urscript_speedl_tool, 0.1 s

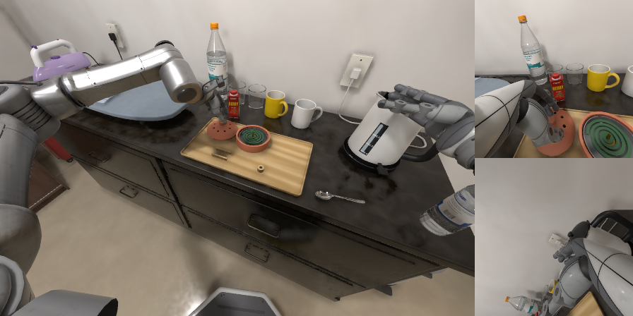R 324 183 347, -69 -4 72, 71 20 68, 104, tips 9 -10 133, 25 112 135, 7 113 135, -11 113 131. L -49 368 553, 42 91 7, 11 3 -99, 33, tips 15 -27 134, 26 -77 135, 7 -75 135, -11 -43 71. Camera 465, 0 73 68, 100 0 0

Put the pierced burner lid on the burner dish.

speedl(in_tool([0.000, 0.000, 0.000, 0.00, 0.00, 0.00]), a=5) # right
rq_move(0) # right
set_thumb([0.000, 0.000, 0.000]) # right
set_index([0.000, 0.000, 0.000]) # right
set_middle([0.000, 0.000, 0.000]) # right
set_ring([0.000, 0.000, 0.000]) # right
speedl(in_tool([-0.086, -0.055, -0.036, 0.09, 0.31, -0.24]), a=5) # left
rq_move(173) # left
set_thumb([0.003, 0.013, -0.001]) # left
set_index([0.001, 0.011, 0.000]) # left
set_middle([0.000, 0.000, 0.000]) # left
set_ring([0.000, 0.000, 0.000]) # left
